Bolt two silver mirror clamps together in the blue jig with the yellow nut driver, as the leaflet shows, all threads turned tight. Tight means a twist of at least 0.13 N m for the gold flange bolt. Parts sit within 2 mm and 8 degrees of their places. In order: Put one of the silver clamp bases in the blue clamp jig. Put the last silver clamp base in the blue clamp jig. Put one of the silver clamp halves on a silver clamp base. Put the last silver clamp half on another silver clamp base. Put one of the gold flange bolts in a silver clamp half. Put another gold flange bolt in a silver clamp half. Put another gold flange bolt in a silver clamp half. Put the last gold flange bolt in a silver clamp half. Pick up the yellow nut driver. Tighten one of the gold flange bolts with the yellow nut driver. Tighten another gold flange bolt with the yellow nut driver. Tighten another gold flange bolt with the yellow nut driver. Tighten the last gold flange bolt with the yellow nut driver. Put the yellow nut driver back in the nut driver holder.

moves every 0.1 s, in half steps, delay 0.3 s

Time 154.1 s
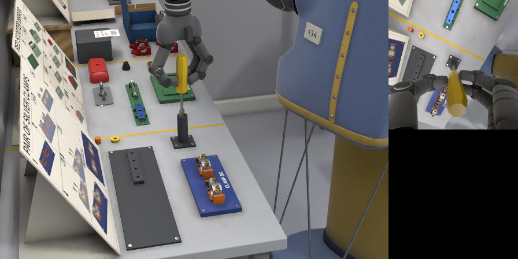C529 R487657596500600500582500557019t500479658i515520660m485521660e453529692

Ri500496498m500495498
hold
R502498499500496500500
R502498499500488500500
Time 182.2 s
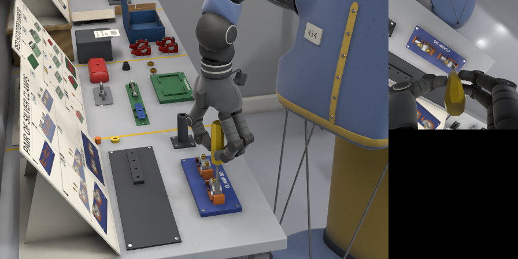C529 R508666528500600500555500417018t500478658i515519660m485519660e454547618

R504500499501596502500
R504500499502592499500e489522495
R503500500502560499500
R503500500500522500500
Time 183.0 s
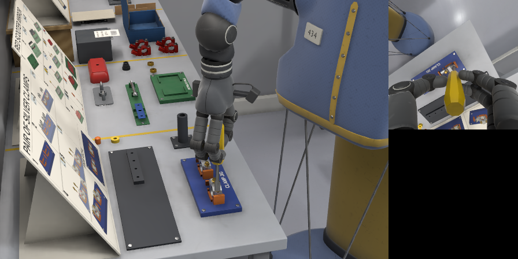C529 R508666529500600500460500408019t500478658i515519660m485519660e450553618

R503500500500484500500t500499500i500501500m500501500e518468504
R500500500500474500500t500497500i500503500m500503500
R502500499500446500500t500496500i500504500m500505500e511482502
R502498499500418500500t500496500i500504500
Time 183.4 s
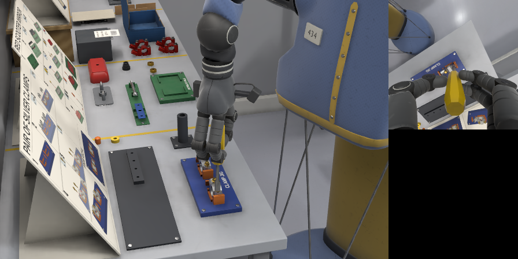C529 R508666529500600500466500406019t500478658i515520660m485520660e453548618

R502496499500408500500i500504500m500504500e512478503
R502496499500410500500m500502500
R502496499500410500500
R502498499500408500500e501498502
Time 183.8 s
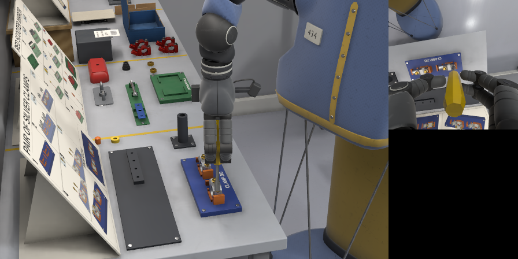C529 R508667529500600500518500402028t500474658i515524660m485524660e456544618

R502498499498406501500t500500501
R502498499498404501500e511484502
R502496499500402500500
R503496498500400500500e518476502
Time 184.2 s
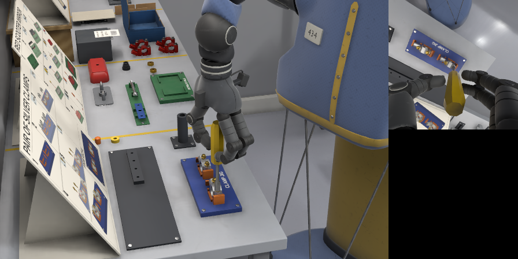C529 R508666528500600500570500429030t500473658i515525660m485525660e457542618

R502498499498400501500
R502498499498400501500e521474502
R502498499500400500500
R503496498500400500500e522476499
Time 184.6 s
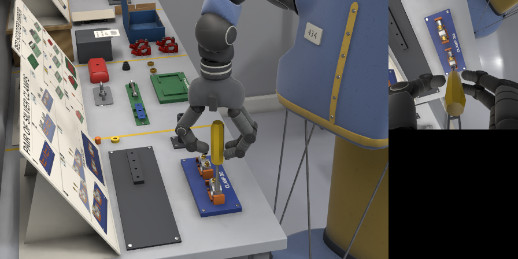C529 R508666528500600500600500495030t500473659i515526660m485525660e461537619

R504498499498400501500
R504498499498400501500e523476501
R503498500500402500500
R504496499500402500500e524476500
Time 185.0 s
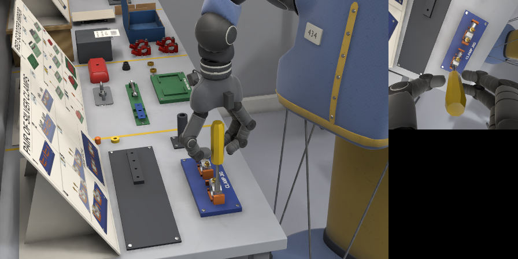C529 R508666528500600500570500571030t500473659i515526660m485525660e467530619

R504496499498400501500
R504498499498400501500e526476498
R503498500500400500500
R503498500500400500500e526478498
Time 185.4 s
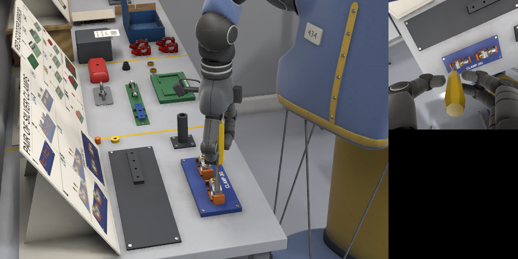C529 R508666528500600500513500599030t500473659i515526660m485525660e472526619

R504498499499400498500
R503496500500400500500e530476498
R503496500498400501500
R503496500498400501500e532476497
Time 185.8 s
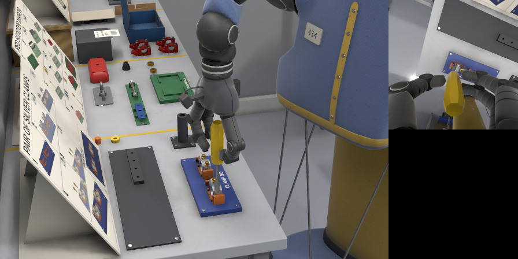C529 R508667528500600500435500576030t500473659i515526660m485525660e479519619

R503498500500400500500
R501498502500402500500t500504500i500497500m500497500
R501498502500402500500t500505500i500495500m500495500e534480495
R503496500498400501500t500505500
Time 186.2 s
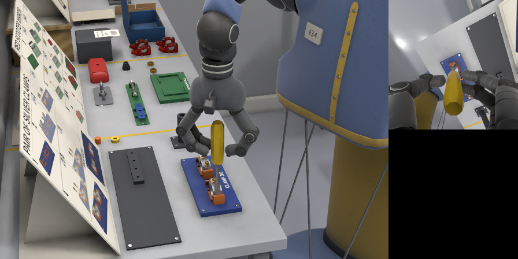C529 R508666528500600500402500520030t500473659i515526660m485525660e485515618

R503498500498426501500t500504500i500495500m500495500
hold
R500500500502508499500t500499499i500499500m500499500
R502500499502530499500t500500498i500499499m500499499e487510499
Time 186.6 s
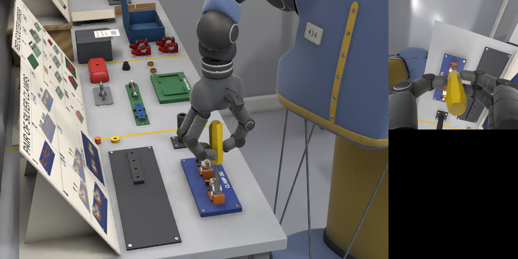C529 R508666528500600500415500447021t500478659i515521660m485521660e494509617

R503500498500554500500t500502497i500498498m500497498
R504498499500580500500t500503498
R504498499500596500500t500505499i500497499m500496499e462522503
R503498498500600500500
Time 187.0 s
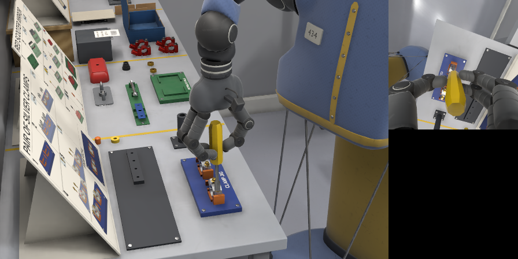C529 R508667528500600500407500464020t500477658i515519660m485520660e492511617

R505498496500598500500t500504499
R502500499500598500500e463526500
R502500499502598499500
R503498498502600499500e467528499
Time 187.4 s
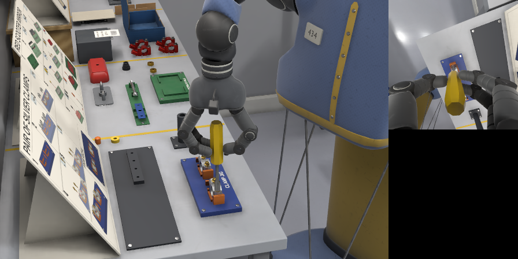C529 R508666528500600500404500526019t500479658i515520660m485520660e486514618

R502500499500600500500
R502500499501598502500
R503500500503598500500e470526497
R503500500500600500500
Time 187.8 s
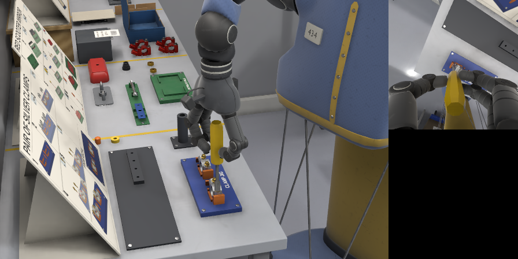C529 R508666528500600499455501589019t500479658i515520660m485520660e477521619

R503500500500600500500e470528499
R502500499500598500500
R502500499500598500500e475528496
R503500500502598499500
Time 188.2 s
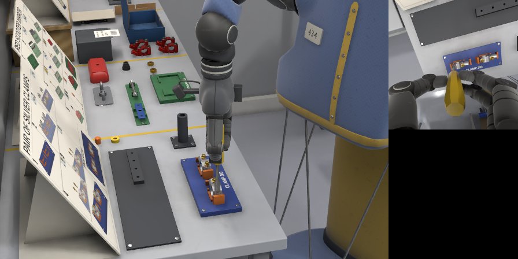C529 R508666528500600500518500598019t500479658i515519660m485520660e472525619

R501500502503600500500e473530497
R501500502501600502500
R503500500501598502500e478528496
R503500500500598500500
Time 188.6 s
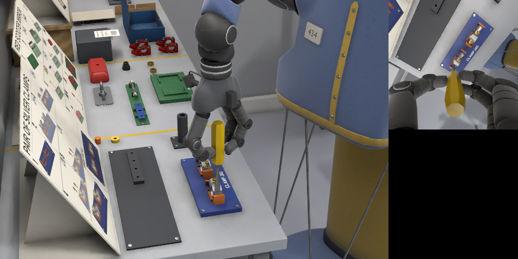C529 R508666528500600500585500553019t500479658i515519660m485520660e465532619

R503500500500600500500e479528498
R503500500502600499500
R504500499503598500500e482526496
R503500500501598502500
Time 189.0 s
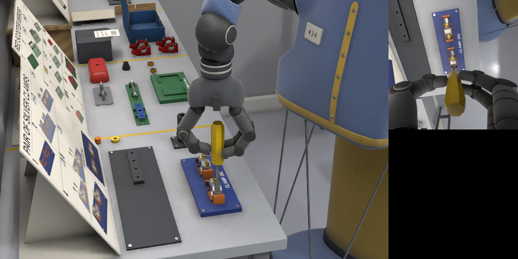C529 R507666528500600500598500482019t500479658i515519660m485520660e460538619

R506500501501598502500m500495498e482526496
R504500502500600500500
R503500500502600499500e484528495
R504500499502598499500
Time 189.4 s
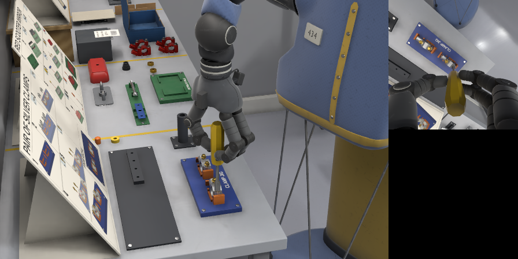C529 R508666528500600500561500421019t500479658i515519660m485520660e456543619

R504500499503598500500e487526492
R504500499501598502500
R504500499501570502500e490518497
R503500500500530500500
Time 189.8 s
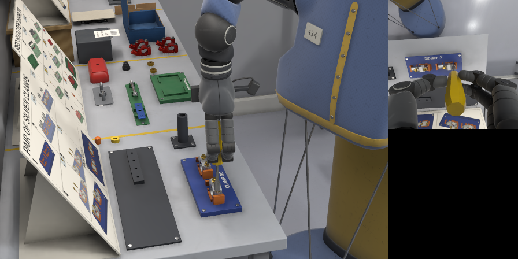C529 R508666528501600500491500400019t500479658i515519660m485520660e453549618

R503500500
hold
Rt500503499m500496498
R503500500500496500500t500501500i500499500m500498499
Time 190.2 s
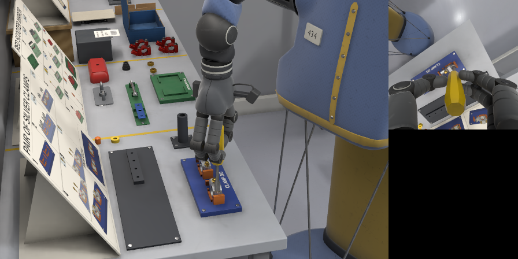C529 R508666528500600500460500408019t500479658i515519660m485520660e452551618

R503500500500492500500t500499500i500501500m500501500
R502500499500486500500t500498500i500502500m500502500
R502500499500478500500t500497500i500503500m500503500
R502500499500452500500t500496500i500504500m500504500e506490501
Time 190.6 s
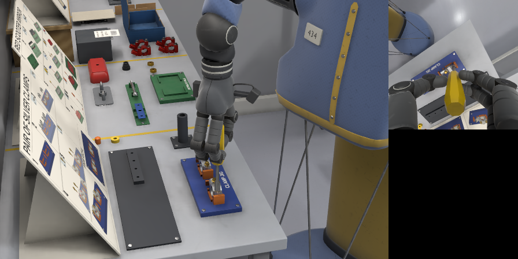C529 R508666529500600500462500407019t500478658i515520660m485520660e452551618

R503498500498422501500i500504500m500504500
R503496500496406501500e505480511
R501496502494402499500
R500496500494404499500e503484515
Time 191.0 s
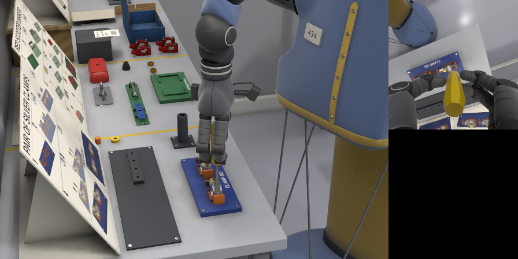C529 R508667528500600500497500400027t500474658i515523660m485524660e453548618

R502498499496404498500i500501500
R502498499497404500500e507486507
R502498499496404498500
R502498499498404497500e511484505
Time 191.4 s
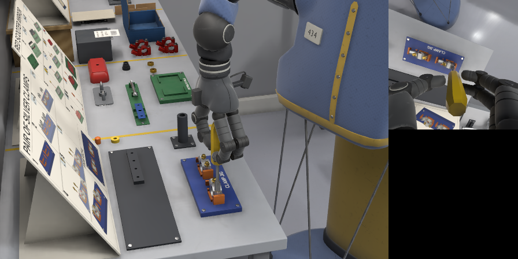C529 R508667529502600497556497417029t500473658i515525660m485525660e454545621

R502496499499404498500
R503496498499404498500
R503498498500404500500e526474488
R500498497500404500500
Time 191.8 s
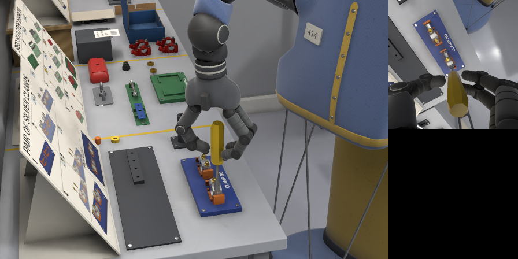C529 R508667528506600499599494484030t500473658i515526660m485525660e457540622

R503496498498404501500e535468484
R502498499498404501500
R504496499498402501500e540466483
R504498499500400500500
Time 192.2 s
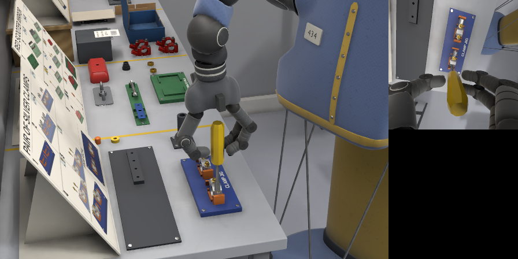C529 R508667528505600503585494553030t500473658i515526660m485525660e464534619

R504496499500400500500
R504498499498400501500e545466487
R503498500498400501500
R503496500498400501500
